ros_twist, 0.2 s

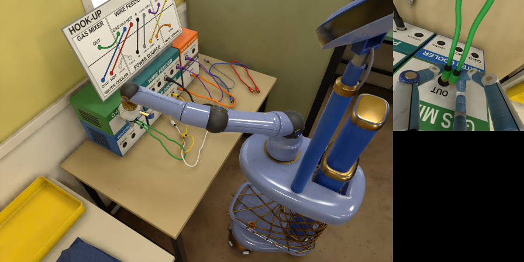R 680 275 1009, 37 -11 -92, 22 98 -3, 20, tips 0 -38 147, 9 4 143, 0 6 140. Base. Camera -36 810 1911, 36 -53 -76, -85 -52 -4

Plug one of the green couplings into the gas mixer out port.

twist: {linear: {x: 0.000, y: 0.000, z: 0.000}, angular: {x: 0.00, y: 0.00, z: 0.00}}
gripper: {position: 0.005}
thumb: {thumb_x: 0.000, thumb_y: 0.000, thumb_z: 0.000}
index: {index_x: 0.000, index_y: 0.000, index_z: 0.000}
middle: {middle_x: 0.000, middle_y: 0.000, middle_z: 0.000}
cmd_vel: {linear: {x: 0.002, y: 0.000}, angular: {z: 0.00}}
